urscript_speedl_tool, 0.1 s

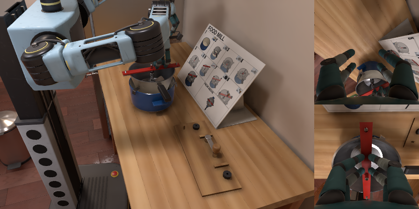R 13 500 914, 0 100 0, 30 0 -95, 7, tips 18 -12 130, 19 11 130, -19 11 130, -19 -12 130. L 40 445 1145, 0 100 0, 92 0 -40, 52, tips 19 34 131, 19 -34 131, -19 -34 131, -19 34 131. Base. Camera 680, 0 61 79, 100 0 0

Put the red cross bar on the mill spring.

speedl(in_tool([0.001, -0.003, 0.007, 0.00, 0.00, 0.00]), a=5) # right
rq_move(255) # right
set_thumb([0.000, -0.040, 0.020]) # right
set_index([0.000, 0.049, 0.020]) # right
set_middle([0.000, 0.050, 0.029]) # right
set_ring([0.000, -0.050, 0.030]) # right
speedl(in_tool([0.000, 0.000, 0.000, 0.00, 0.00, 0.00]), a=5) # left
rq_move(136) # left
set_thumb([0.000, 0.000, 0.000]) # left
set_index([0.000, 0.000, 0.000]) # left
set_middle([0.000, 0.000, 0.000]) # left
set_ring([0.000, 0.000, 0.000]) # left
set_base([0.000, 0.000, 0.00])
